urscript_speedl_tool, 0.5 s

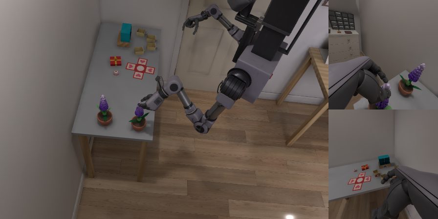R 328 1293 1658, -27 77 -58, -86 8 50, 45, tips 15 5 124, 24 87 126, 5 44 74, -11 40 66, -27 37 59. L 17 1275 963, -59 73 35, 38 -13 92, 9, tips 15 -27 124, 21 -58 126, 5 -45 63, -12 -43 56, -28 -41 51. Base. Camera 2296, 9 80 59, 99 -11 0

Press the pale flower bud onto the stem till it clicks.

speedl(in_tool([0.000, 0.000, 0.000, 0.00, 0.00, 0.00]), a=5) # right
rq_move(136) # right
set_thumb([0.000, 0.000, 0.000]) # right
set_index([0.000, 0.000, 0.000]) # right
set_middle([0.000, 0.000, 0.000]) # right
set_ring([0.000, 0.000, 0.000]) # right
set_little([0.000, 0.000, 0.000]) # right
speedl(in_tool([0.000, 0.000, 0.000, 0.00, 0.00, 0.00]), a=5) # left
rq_move(224) # left
set_thumb([-0.007, 0.042, 0.012]) # left
set_index([0.002, -0.036, 0.014]) # left
set_middle([0.000, 0.000, 0.000]) # left
set_ring([0.000, 0.000, 0.000]) # left
set_little([0.000, 0.000, 0.000]) # left
set_base([0.000, 0.000, 0.000])
